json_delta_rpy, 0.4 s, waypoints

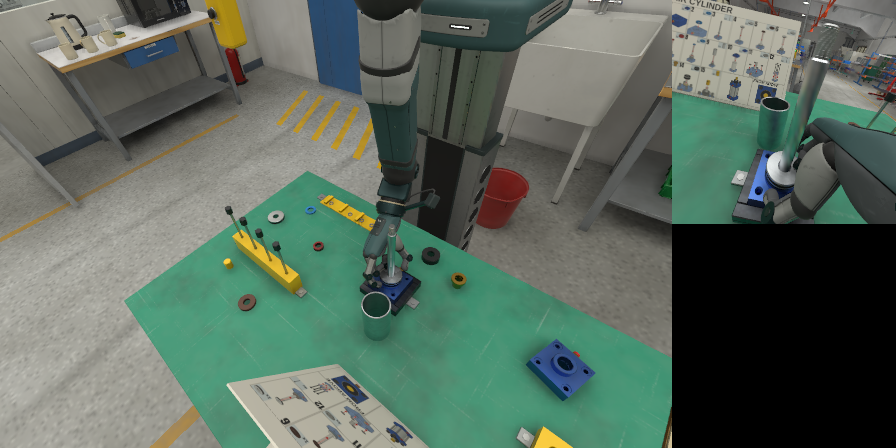R 430 179 50, 9 47 -88, 98 -20 0, 37, tips 15 11 114, 15 83 115, 6 43 72. Base. Camera 751 414 645, -43 -54 -72, -70 70 -11

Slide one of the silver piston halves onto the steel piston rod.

{"arm": {"position": {"x": -0.4, "y": -6.3, "z": 4.9}, "rotation": {"roll": 0.0, "pitch": 0.0, "yaw": -1.0}, "index": {"index_x": 0.1, "index_y": 0.0, "index_z": -0.8}, "middle": {"middle_x": 0.0, "middle_y": 0.6, "middle_z": 1.6}}}
